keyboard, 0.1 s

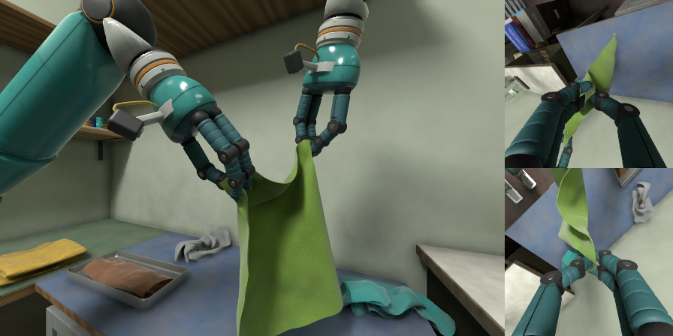R 107 -38 312, -12 95 30, -44 -32 84, 0, tips 0 -3 145, 12 5 148, -12 2 146. L -21 22 239, 57 82 11, -63 35 69, 0, tips 0 5 146, 12 -3 147, -12 -3 147. Base. Head 26 0. Camera 1117, 0 0 100, 100 0 0

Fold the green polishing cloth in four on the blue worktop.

R> f3 w3 i1 q3 L> d1 r4 s4 k2 q1 j1
